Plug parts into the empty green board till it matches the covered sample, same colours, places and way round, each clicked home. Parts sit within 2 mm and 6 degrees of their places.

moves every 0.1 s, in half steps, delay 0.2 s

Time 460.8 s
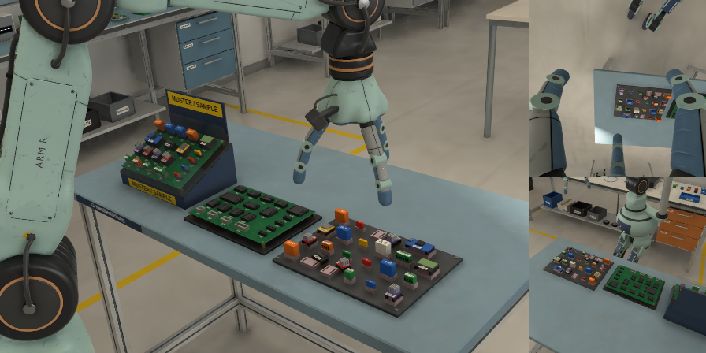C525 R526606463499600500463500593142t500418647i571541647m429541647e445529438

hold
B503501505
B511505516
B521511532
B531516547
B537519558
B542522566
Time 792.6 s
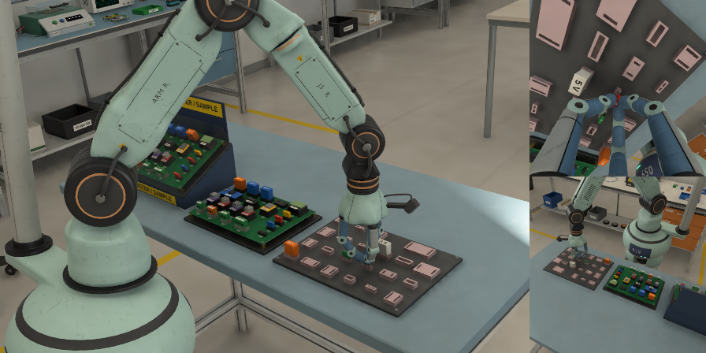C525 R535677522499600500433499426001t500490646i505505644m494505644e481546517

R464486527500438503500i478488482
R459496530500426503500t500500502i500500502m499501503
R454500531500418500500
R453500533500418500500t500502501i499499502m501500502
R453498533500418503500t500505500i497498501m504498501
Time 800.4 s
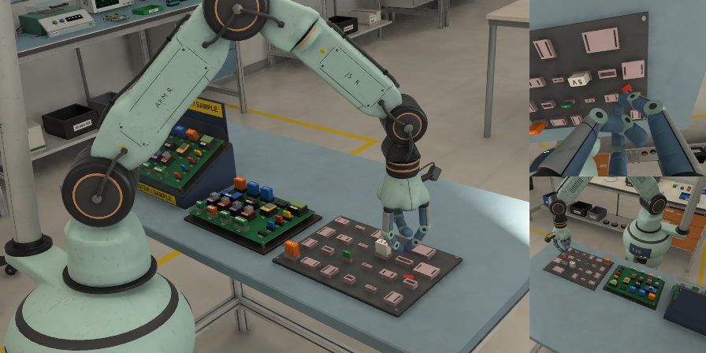C525 R553669515499600500517500401016t500528601i509505647m492505647e487550513

hold
Ri500501500m499500500
Rt500492515i509506503m491505503
Rt500467540i527516507m472516507
Rt500424549i544525505m455526505
Rt500412531i544525499m455526499
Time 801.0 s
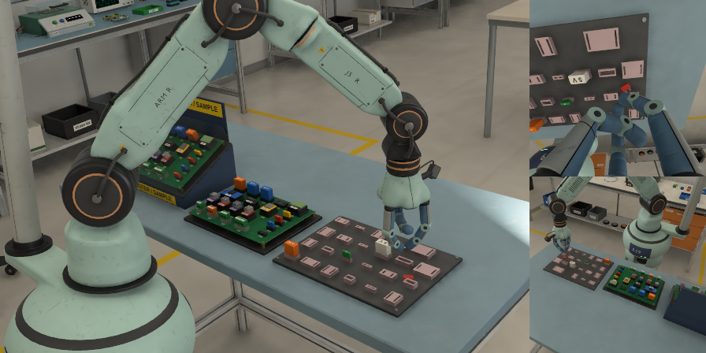C525 R553669515499600500518500402020t500523609i513508649m486508649e487550513

Rt500433508i538522493m468518496
Rt500466496m478512493
Rt500485496
Rt500491497i504502498
hold
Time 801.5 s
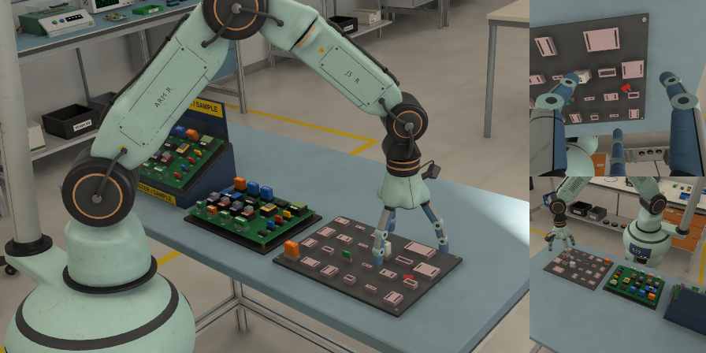C525 R553669515499600500518500402139t500425649i569540648m433539649e487550513

Rt500496499
Rt500505500i495497500m505497500
Rt500513500i490494500m511494500
R500498500i491495500m510494500
Rt500509499i491495499m509495499
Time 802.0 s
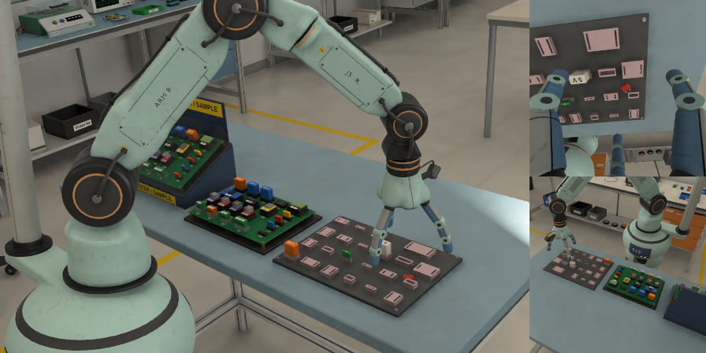C525 R553669515499600500518500402140t500422647i567539647m432539647e487550513

Rt500506500i491495500m510495500
Rt500505500i491495500m510494500
Rt500505500i490494500m511494500
Rt500507500i491495500m510494500
Rt500508500i490495500m510494500
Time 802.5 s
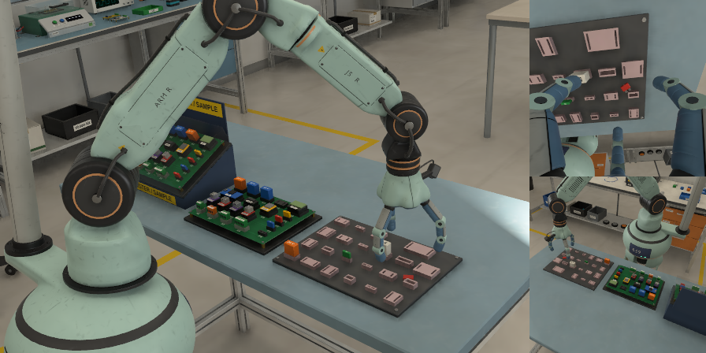C525 R553668515499600500518500402106t500436647i552530647m449529647e486550513

Rt500508500i490494499m510494497
Rt500508500i490494496m510494493
Rt500508500i490494491m511494488
Rt500508500i489493487m511494489
Rt500511494i490494490m510494493
